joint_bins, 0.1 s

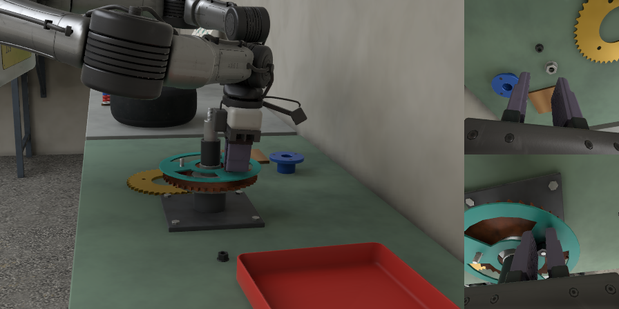R joints 80 40 -93 103 84 -85 -125, 502 -180 110, -7 -1 -100, 13 -99 0, 14. L joints 86 22 -91 92 86 -87 -41, 534 45 161, 0 0 -100, -92 38 0, 30. Torso joints 372. Base. Camera 419 -1238 418, 7 96 -27, 100 -6 3

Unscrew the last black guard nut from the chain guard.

128 128 128 128 128 128 128 79 128 128 128 128 128 128 128 81 128 128 128 128
